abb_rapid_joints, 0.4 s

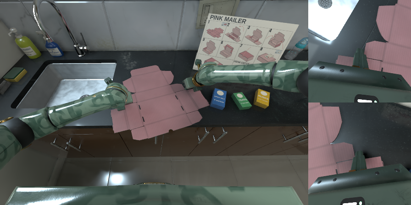R joints 87 31 -115 77 75 -41 59, 613 -187 875, 47 15 -87, 30 -96 -1, 0. L joints 51 32 -71 104 56 -106 117, 501 167 877, 48 16 -86, 32 -95 0, 0. Torso joints 378. Base. Head 0 54. Camera 125 0 1405, 58 0 -81, 0 -100 0
T_ROB_R: MoveAbsJ [86.7,31.5,-115.5,77.3,75.1,-41.5,58.6], vmax, fine, tool0;
T_ROB_R: g_MoveTo 0.0;
T_ROB_L: MoveAbsJ [50.6,32.1,-71.2,103.6,56.3,-106.2,117.1], vmax, fine, tool0;
T_ROB_L: g_MoveTo 0.0;
Set_torso [378.4];
Set_base [0.0,0.0,0.0];
Set_head [0.0,54.3];

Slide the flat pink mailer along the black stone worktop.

T_ROB_R: MoveAbsJ [86.3,31.8,-115.5,78.7,73.2,-41.9,60.8], vmax, fine, tool0;
T_ROB_L: MoveAbsJ [49.9,32.4,-71.3,104.1,55.8,-106.0,117.5], vmax, fine, tool0;
T_ROB_L: g_MoveTo 0.1;
Set_base [0.1,0.0,0.0];
Set_head [-0.1,54.3];
